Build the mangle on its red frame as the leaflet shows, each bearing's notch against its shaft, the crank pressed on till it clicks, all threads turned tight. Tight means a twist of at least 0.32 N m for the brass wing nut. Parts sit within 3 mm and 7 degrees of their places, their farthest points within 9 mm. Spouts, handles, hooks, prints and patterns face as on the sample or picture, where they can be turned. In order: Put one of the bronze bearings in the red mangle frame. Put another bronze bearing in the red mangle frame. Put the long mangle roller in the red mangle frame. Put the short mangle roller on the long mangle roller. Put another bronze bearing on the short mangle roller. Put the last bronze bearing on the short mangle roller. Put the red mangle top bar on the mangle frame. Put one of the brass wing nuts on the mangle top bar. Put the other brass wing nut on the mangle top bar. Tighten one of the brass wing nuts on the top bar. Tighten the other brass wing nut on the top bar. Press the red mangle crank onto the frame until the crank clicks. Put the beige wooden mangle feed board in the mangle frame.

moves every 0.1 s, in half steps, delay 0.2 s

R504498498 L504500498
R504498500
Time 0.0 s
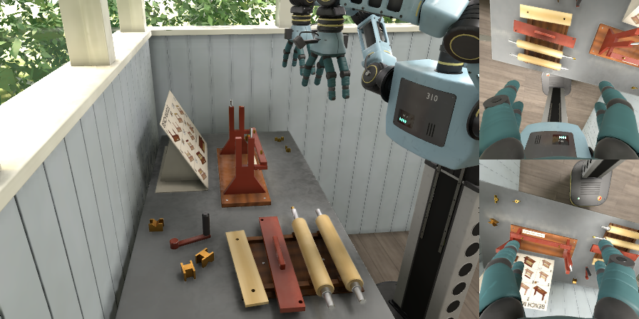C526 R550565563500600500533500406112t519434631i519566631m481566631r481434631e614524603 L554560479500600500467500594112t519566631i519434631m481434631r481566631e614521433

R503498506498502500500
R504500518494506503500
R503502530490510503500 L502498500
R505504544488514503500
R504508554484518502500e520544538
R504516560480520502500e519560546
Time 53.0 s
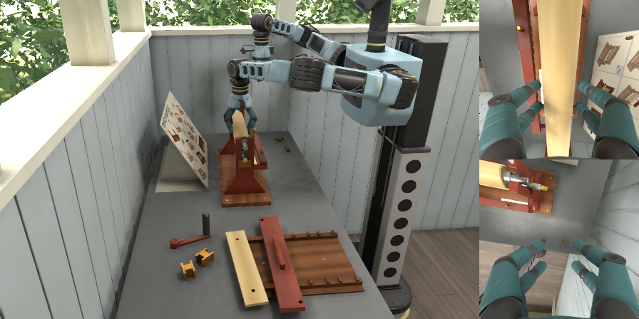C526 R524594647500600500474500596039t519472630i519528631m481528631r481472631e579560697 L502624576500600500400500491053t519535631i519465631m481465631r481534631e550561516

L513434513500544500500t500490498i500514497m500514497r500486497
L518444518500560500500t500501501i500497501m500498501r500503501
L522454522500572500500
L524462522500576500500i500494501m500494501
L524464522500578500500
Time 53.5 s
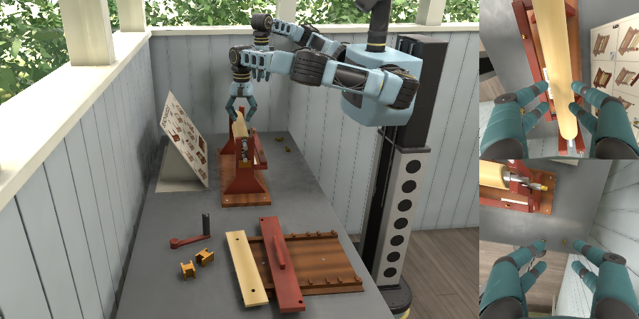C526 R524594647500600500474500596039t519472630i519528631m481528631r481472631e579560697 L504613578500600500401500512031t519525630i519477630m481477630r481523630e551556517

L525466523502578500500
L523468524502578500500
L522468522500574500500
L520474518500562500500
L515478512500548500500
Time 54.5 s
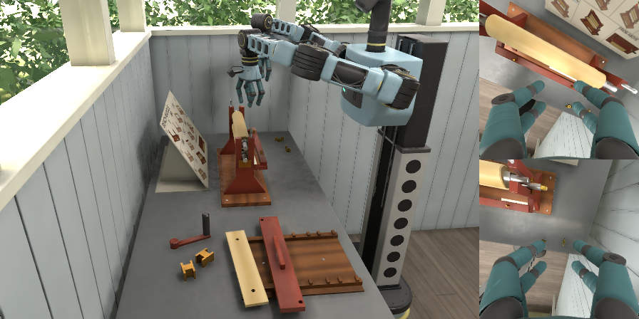C526 R524594647500600500474500596039t519472630i519528631m481528631r481472631e579560696 L511601586500600500448500585042t519529631i519471631m481471631r481529631e552553522

B501502501
B505507503
L502500496 B510515507
B515523511
B520531515
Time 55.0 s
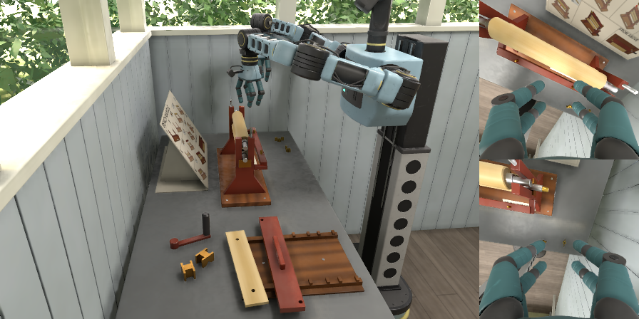C526 R523594645500600499473501596039t519472630i519528631m481528631r481472631e577560695 L510601584500600499447501585042t519529631i519471631m481471631r481529631e552553520

B524538519
B528544522
B531549524
B533553525
B535556527
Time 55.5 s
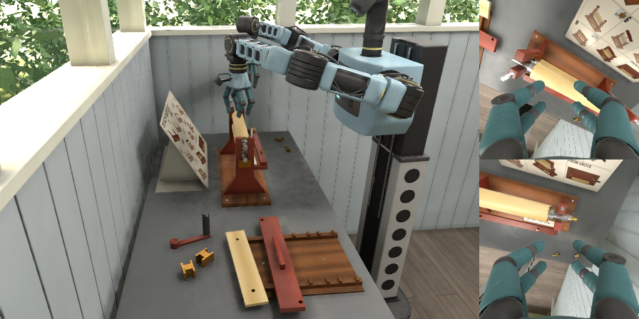C526 R508594616500600500467500594039t519472630i519528631m481528631r481472631e561559673 L499601554500600500442500581042t519529631i519471631m481471631r481529631e546553496

B536557528
B537558529
B537558529
B536557528
B534554526
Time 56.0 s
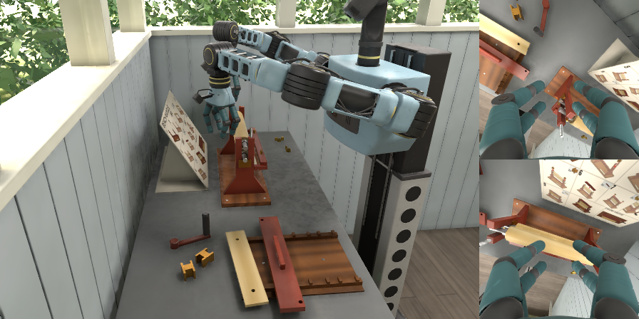C526 R488594571500600500457500590039t519472630i519528631m481528631r481472631e536559633 L486601508500600500434500575042t519529631i519471631m481471631r481529631e539553456

B531551524
B528546522
B525540520
B522533517
B517526513
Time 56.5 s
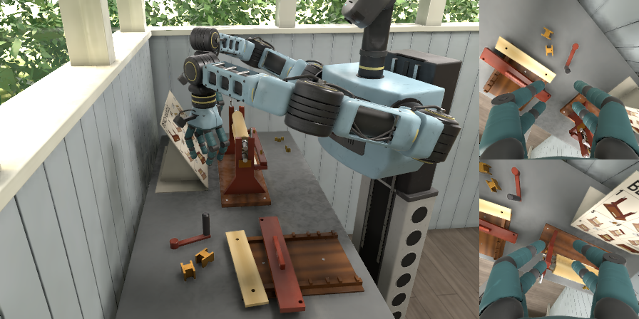C526 R477594531500600500449500586039t519472630i519528631m481528631r481472631e517560594 L480601469500600500427500569042t519529631i519471631m481471631r481529631e537553418

B512518509
B507510505
hold
hold
hold
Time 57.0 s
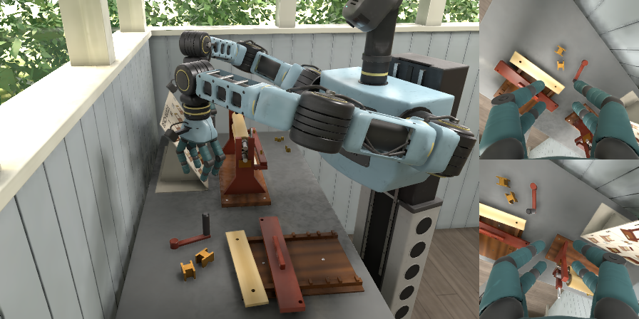C526 R472594510500600500446500584039t519472630i519528631m481528631r481472631e509560575 L478601448500600500424500565042t519529631i519471631m481471631r481529631e537553400

hold
hold
hold
hold
hold
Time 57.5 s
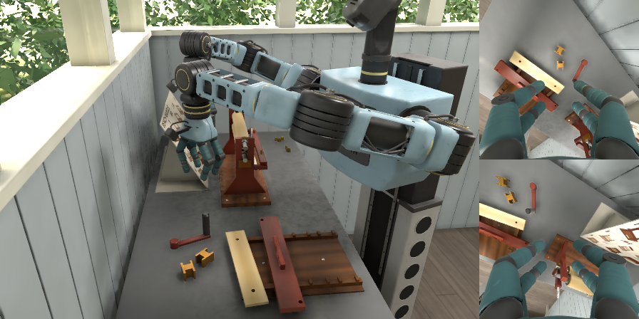C526 R472594511500600500446500584039t519472630i519528631m481528631r481472631e509560575 L478601449500600500424500565042t519529631i519471631m481471631r481529631e537553400

L504512500
L504528500
L502554498
L502578500
L502602502
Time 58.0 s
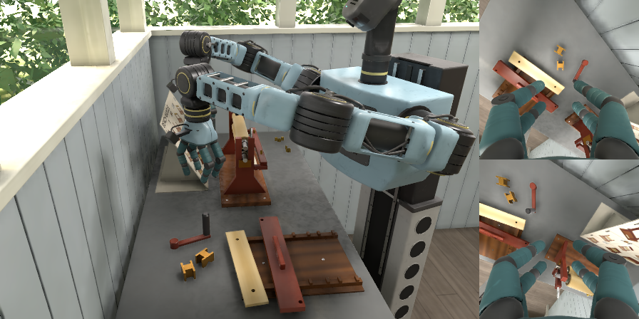C526 R472594512500600500446500584039t519472630i519528631m481528631r481472631e509560575 L478604449500600500424500566042t519529631i519471631m481471631r481529631e537554400

L502618502
L502628502
L502632502
L504634502
L504630504
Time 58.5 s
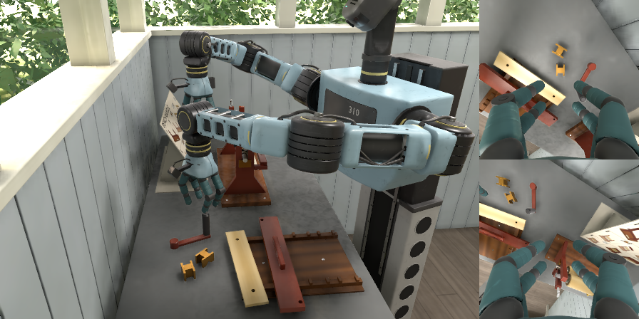C526 R472594511500600500446500584039t519472630i519528631m481528631r481472631e509560575 L478627449501600500424501565042t519529631i519471631m481471631r481529631e535563399

L504616502
L502598500
L502574500
L502554500
L502530500
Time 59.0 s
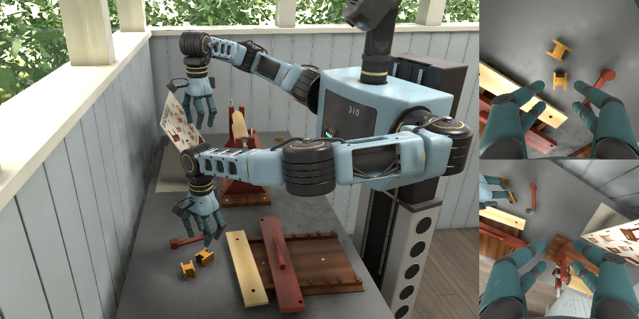C526 R472594511500600500446500584039t519472630i519528631m481528631r481472631e509560575 L478652450501600500424501566042t519529631i519471631m481471631r481529631e534576401

L504514500500500502500
hold
hold
hold
L502510498
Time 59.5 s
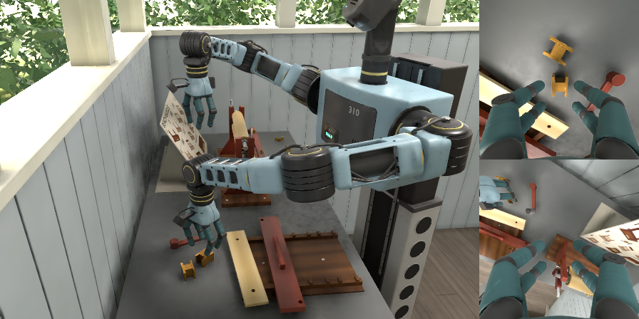C526 R472594511500600500446500584039t519472630i519528631m481528631r481472631e509560575 L478658450500600500425500566042t519529631i519471631m481471631r481529631e534580403

L500520498
L500534500500502500500
L502540500
L502540500
L502534498500500502500t500494500i500506500m500506500r500495500
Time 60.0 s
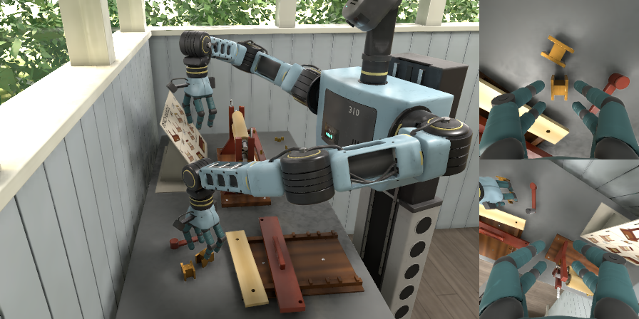C526 R472594511500600500446500584039t519472630i519528631m481528631r481472631e509560575 L477662450500600500425500566042t519529631i519471631m481471631r481529631e534582404

L502522500i500510500m500510500
L504512500t500494499i500505500m500505500r500495500
Lt500494500i500505500m500505500r500495500
Li500503500r500495500
L502500498t500495499i500509498m500508498r500492498
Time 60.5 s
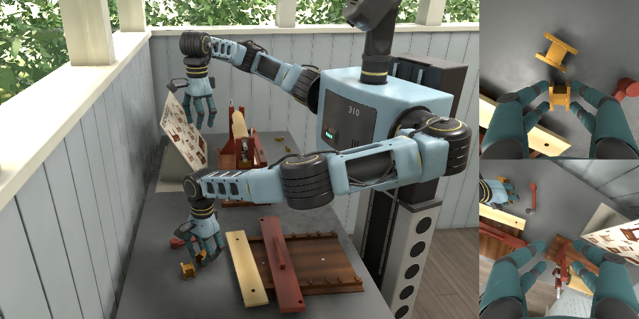C526 R472594511500600500446500584039t519472630i519528631m481528631r481472631e509560575 L477667450500600500425500566029t519523631i519478631m481478631r481525631e534586405

Lt500484493i500526489m500525489r500475490
Lt500476488i500538479m500537480r500464481
Lt500479490i500533483m500531484r500469484
Lt500481492i500531485m500529486r500471486
Lm500530485
Lt500480491i500533483m500531484r500470485
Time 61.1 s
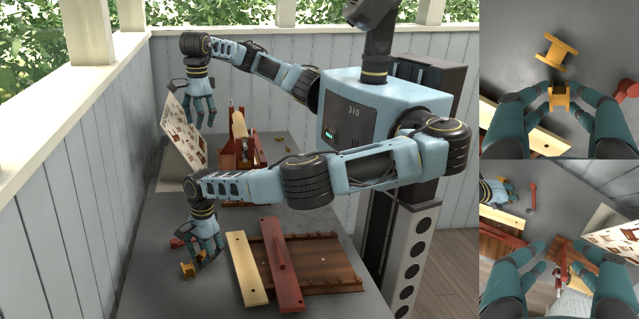C526 R472594511500600500446500584039t519472630i519528631m481528631r481472631e509560575 L477668450500600500425500566023t519520630i519480631m481481630r481520630e534586405

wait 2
R503506488500506500500 L504484498i500533482m500532483r500469484
R502516478500516500500 L508468495
R502530460500528500500 L518446478t500479490i500534481m500533482r500468483
R500542444500538500500 L532430458
R500556426500550500500 L545416437i500535481r500467483
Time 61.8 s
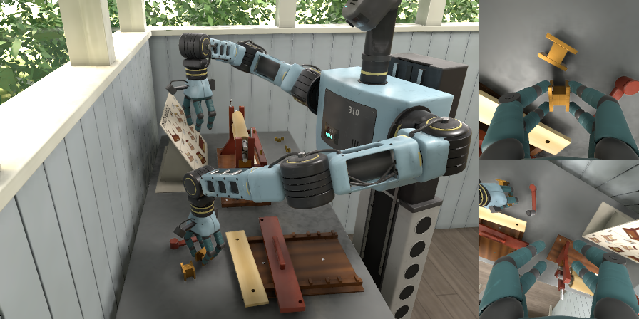C526 R472596509501600500450500587039t519472630i519528631m481528631r481472631e508559574 L478665450500600500425500566023t519520630i519480631m481481630r481520630e534585404

R500566411500560502500 L558408421t500478490i500536480m500535481r500466482
R499574401500568502500 L565406413t500477489i500537478m500536479r500465480
R499580398500572502500 L569404410t500476489r500464480
R499582394498574500500e450496413 L567404410e567438408
R499584394498574502500 L567404410
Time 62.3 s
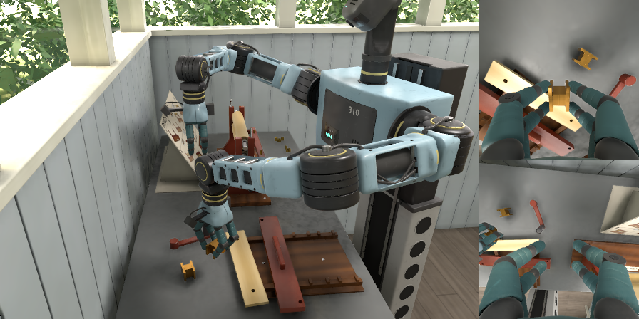C526 R471609493500600501488499599039t519472631i519528631m481528631r481472631e501558565 L487648436499600500425499566023t519520630i519480631m481481630r481520630e540573386

R499582394498574502500 L567404410
R499582394498574502500 L569404408
R499582394498574502500 L569404408
R499584394498574502500 L569404410
R499584394498574502500 L569404410
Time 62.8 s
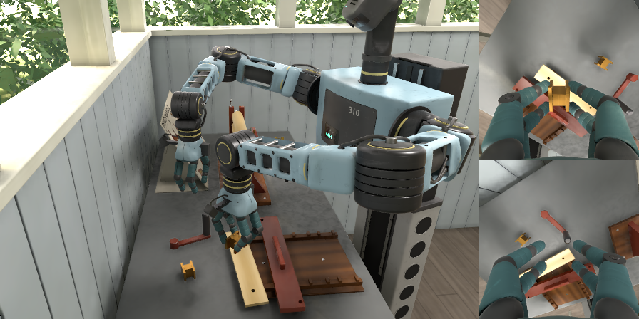C526 R469626471501600501540499592039t519472631i519528631m481528631r481472631e491559545 L501628417498600500425499566023t519520630i519480631m481481630r481520630e555561367

R499584394498574502500 L567404410
R497580396498572502500 L567404410
R497578402498570502500 L567406412t500477490r500465480
R499572416498560502500 L562412419e582488479
R499566436498548502500 L555422430
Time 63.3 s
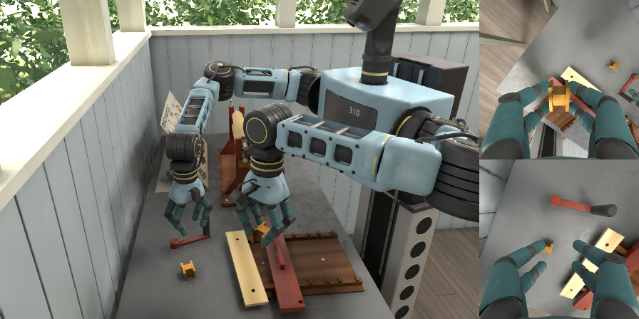C526 R468644448501600501581499559039t519472631i519528631m481528631r481472631e487566522 L514608398499600500425499566023t519520630i519480631m481481630r481520630e576556355

R500556460498530502500 L542438445
R498544482 L532454462
R500528496 L518472478500500498500
hold
R500504502 L504494500
